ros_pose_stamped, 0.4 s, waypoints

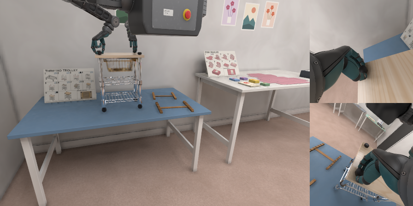R 596 -137 443, 0 0 -100, -94 33 0, 26, tips 15 26 124, 24 67 125, 7 66 126, -10 40 66. L 495 179 444, 0 -1 -100, 4 -100 1, 25, tips 15 -26 125, 24 -65 126, 7 -66 126, -10 -41 66. Base. Camera -744 534 529, 78 -52 -34, -54 -84 2
right_pose: {position: {x: 0.5963, y: -0.1373, z: 0.4425}, orientation: {x: 0.579, y: -0.815, z: 0.001, w: 0.001}}
right_gripper: {position: 0.0257}
right_thumb: {thumb_x: 0.0153, thumb_y: 0.0259, thumb_z: 0.1243}
right_index: {index_x: 0.0240, index_y: 0.0672, index_z: 0.1253}
right_middle: {middle_x: 0.0066, middle_y: 0.0660, middle_z: 0.1256}
right_ring: {ring_x: -0.0098, ring_y: 0.0399, ring_z: 0.0656}
left_pose: {position: {x: 0.4949, y: 0.1788, z: 0.4444}, orientation: {x: 1.000, y: 0.019, z: 0.000, w: 0.007}}
left_gripper: {position: 0.0248}
left_thumb: {thumb_x: 0.0152, thumb_y: -0.0258, thumb_z: 0.1249}
left_index: {index_x: 0.0241, index_y: -0.0654, index_z: 0.1263}
left_middle: {middle_x: 0.0068, middle_y: -0.0659, middle_z: 0.1257}
left_ring: {ring_x: -0.0102, ring_y: -0.0405, ring_z: 0.0659}
base: {forward: 0.0000, left: 0.0000, turn_left: 0.000}

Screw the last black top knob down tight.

right_pose: {position: {x: 0.5966, y: -0.1391, z: 0.4418}, orientation: {x: 0.262, y: -0.965, z: 0.003, w: -0.002}}
right_gripper: {position: 0.0079}
right_thumb: {thumb_x: 0.0166, thumb_y: 0.0409, thumb_z: 0.1204}
right_index: {index_x: 0.0233, index_y: 0.0604, index_z: 0.1235}
right_middle: {middle_x: 0.0056, middle_y: 0.0591, middle_z: 0.1229}
right_ring: {ring_x: -0.0098, ring_y: 0.0399, ring_z: 0.0626}
left_pose: {position: {x: 0.4956, y: 0.1793, z: 0.4441}, orientation: {x: 0.946, y: -0.324, z: 0.005, w: 0.009}}
left_gripper: {position: 0.0079}
left_thumb: {thumb_x: 0.0164, thumb_y: -0.0402, thumb_z: 0.1214}
left_index: {index_x: 0.0229, index_y: -0.0571, index_z: 0.1242}
left_middle: {middle_x: 0.0058, middle_y: -0.0613, middle_z: 0.1239}
left_ring: {ring_x: -0.0102, ring_y: -0.0406, ring_z: 0.0629}
base: {forward: -0.0001, left: -0.0001, turn_left: 0.000}
